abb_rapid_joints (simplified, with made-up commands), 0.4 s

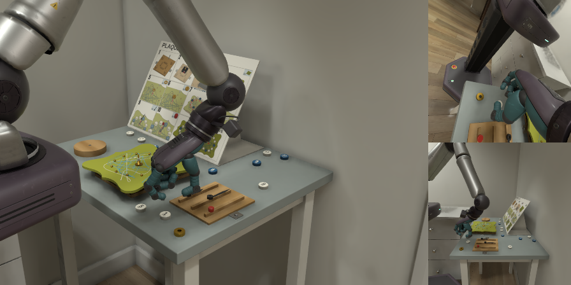R joints 4 47 -22 107 -158 -69 -8, 341 -109 66, 0 0 -100, -84 54 0, 18, tips 17 23 107, 17 70 108, 6 43 74, -10 40 66, -21 39 59. Torso joints 713. Base. Camera -263 -646 507, 75 55 -37, 59 -81 2
MoveAbsJ [4.5,46.8,-22.3,106.6,-158.3,-69.0,-8.5], v10, fine, tool0;
g_MoveTo 18.5;
Set_thumb [16.9,23.3,106.9];
Set_index [17.2,70.3,108.0];
Set_middle [6.2,43.1,74.2];
Set_ring [-9.7,39.9,66.1];
Set_little [-21.0,39.1,59.2];
Set_torso [712.8];
Set_base [0.0,0.0,0.0];

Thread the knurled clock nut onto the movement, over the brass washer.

MoveAbsJ [-1.0,53.3,-28.5,106.7,-159.5,-64.5,-22.8], v100, fine, tool0;
Set_thumb [16.8,23.4,106.9];
Set_middle [6.3,43.2,74.3];
Set_ring [-9.8,39.9,65.3];
Set_little [-21.0,39.5,59.2];
Set_base [0.0,-0.2,0.0];
